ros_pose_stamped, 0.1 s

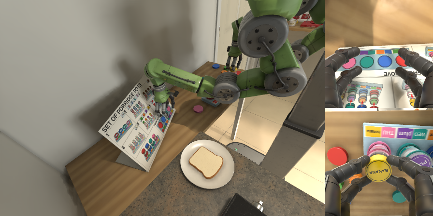R 319 -214 122, 0 0 -100, -1 100 0, 24, tips 19 -20 145, 18 20 146, -18 19 145, -18 -20 146. L 401 338 114, -6 -3 -100, -35 94 0, 60, tips 19 38 146, 18 -38 146, -18 -37 146, -18 38 146. Base. Camera -73 696 673, 61 -43 -67, -69 -71 -17
right_pose: {position: {x: 0.3186, y: -0.2139, z: 0.1215}, orientation: {x: -0.003, y: 1.000, z: 0.000, w: 0.001}}
right_gripper: {position: 0.0243}
right_thumb: {thumb_x: 0.0191, thumb_y: -0.0205, thumb_z: 0.1454}
right_index: {index_x: 0.0184, index_y: 0.0198, index_z: 0.1456}
right_middle: {middle_x: -0.0184, middle_y: 0.0188, middle_z: 0.1455}
right_ring: {ring_x: -0.0184, ring_y: -0.0197, ring_z: 0.1458}
left_pose: {position: {x: 0.4011, y: 0.3379, z: 0.1139}, orientation: {x: 0.178, y: -0.983, z: 0.007, w: 0.034}}
left_gripper: {position: 0.0599}
left_thumb: {thumb_x: 0.0186, thumb_y: 0.0380, thumb_z: 0.1465}
left_index: {index_x: 0.0184, index_y: -0.0379, index_z: 0.1464}
left_middle: {middle_x: -0.0184, middle_y: -0.0374, middle_z: 0.1464}
left_ring: {ring_x: -0.0184, ring_y: 0.0378, ring_z: 0.1464}
base: {forward: 0.0000, left: 0.0000, turn_left: 0.000}

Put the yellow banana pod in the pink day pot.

right_pose: {position: {x: 0.3185, y: -0.2134, z: 0.1101}, orientation: {x: -0.003, y: 1.000, z: 0.000, w: 0.001}}
right_gripper: {position: 0.0257}
right_thumb: {thumb_x: 0.0191, thumb_y: -0.0220, thumb_z: 0.1454}
right_index: {index_x: 0.0184, index_y: 0.0208, index_z: 0.1456}
right_middle: {middle_x: -0.0184, middle_y: 0.0199, middle_z: 0.1455}
right_ring: {ring_x: -0.0184, ring_y: -0.0207, ring_z: 0.1458}
left_pose: {position: {x: 0.4012, y: 0.3379, z: 0.1139}, orientation: {x: 0.178, y: -0.983, z: 0.007, w: 0.034}}
left_gripper: {position: 0.0603}
left_thumb: {thumb_x: 0.0186, thumb_y: 0.0382, thumb_z: 0.1465}
left_index: {index_x: 0.0184, index_y: -0.0376, index_z: 0.1466}
left_middle: {middle_x: -0.0184, middle_y: -0.0371, middle_z: 0.1464}
left_ring: {ring_x: -0.0184, ring_y: 0.0376, ring_z: 0.1465}
base: {forward: -0.0001, left: -0.0001, turn_left: 0.000}
